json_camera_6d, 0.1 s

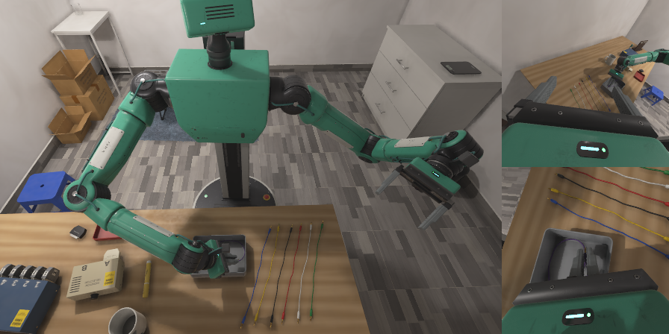R -61 330 858, 58 32 75, 36 72 -59, 7. L 371 99 593, -72 69 -4, -65 -65 39, 110. Camera 923, 0 -64 -77
{"right": {"position": [-0.061, 0.330, 0.858], "rotation": [0.728, -0.615, -0.303, 0.361, 0.720, -0.593], "gripper": 0.007}, "left": {"position": [0.371, 0.099, 0.593], "rotation": [-0.240, -0.308, -0.921, -0.653, -0.651, 0.388], "gripper": 0.110}}

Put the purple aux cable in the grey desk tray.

{"right": {"position": [-0.050, 0.337, 0.876], "rotation": [0.742, -0.616, -0.266, 0.376, 0.710, -0.596], "gripper": 0.000}, "left": {"position": [0.371, 0.099, 0.593], "rotation": [-0.241, -0.309, -0.920, -0.653, -0.650, 0.389], "gripper": 0.110}}
